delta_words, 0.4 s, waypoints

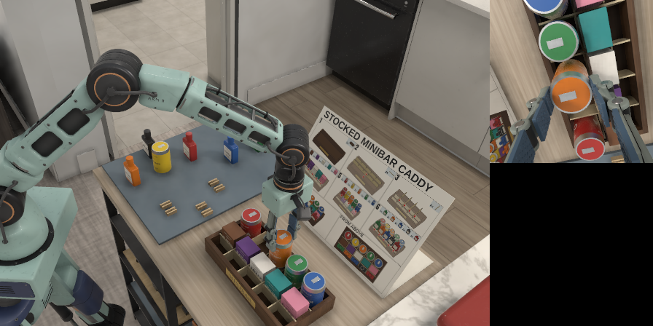R 106 894 732, 0 100 1, -81 0 -58, 49. Base. Camera 1909, 1 67 74, 100 -2 0

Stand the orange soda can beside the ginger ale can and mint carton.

R down 33 tipaway 0 close 10 B500500500
